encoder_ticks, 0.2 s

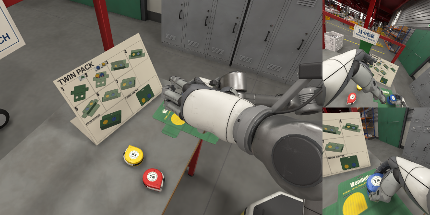R joints 26 15 -26 92 -10 -71 99, 747 -179 901, 46 39 -80, 64 -76 0, 61, tips 12 13 134, 25 87 135, 7 92 136, -11 91 132. L joints 46 51 -7 129 60 -78 94, 632 178 1319, 22 -81 -54, -97 -23 -4, 104, tips 9 10 133, 25 -112 135, 6 -113 135, -11 -113 131. Torso joints 783. Base. Camera 583 493 1618, 26 -60 -75, -92 -40 0
2349,2221,1749,3092,1937,1241,3170,61,12,13,134,25,87,135,7,92,136,-11,91,132,2573,2626,1964,3516,2728,1155,3121,104,9,10,133,25,-112,135,6,-113,135,-11,-113,131,783,0,0,2048

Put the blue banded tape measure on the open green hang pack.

2351,2221,1749,3090,1937,1241,3169,46,11,46,127,24,72,134,6,78,133,-11,86,131,2573,2626,1964,3516,2728,1155,3121,104,9,10,133,25,-112,135,6,-113,135,-11,-113,131,783,0,0,2048
